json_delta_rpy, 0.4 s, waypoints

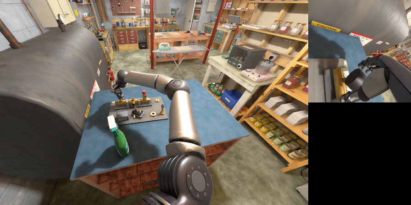R 591 -411 122, 0 0 -100, 98 -19 0, 72, tips 13 -3 104, 17 81 106, 3 83 105, -11 82 102. Base. Head -57 43. Camera 98 -70 577, 39 -61 -69, -84 -54 0

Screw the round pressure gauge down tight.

{"arm": {"position": {"x": 0.3, "y": 0.0, "z": 0.4}, "rotation": {"roll": 0.0, "pitch": -0.1, "yaw": 1.3}, "grip": 0.70, "thumb": {"thumb_x": -0.6, "thumb_y": 9.3, "thumb_z": -0.1}, "index": {"index_x": 0.0, "index_y": -6.2, "index_z": 0.0}, "middle": {"middle_x": 0.0, "middle_y": -8.1, "middle_z": 0.0}, "ring": {"ring_x": 0.0, "ring_y": -8.7, "ring_z": 0.0}}, "base": {"forward": -0.2, "left": 0.1, "turn_left": 0.0}, "head": {"pan": 0.1, "tilt": 0.0}}
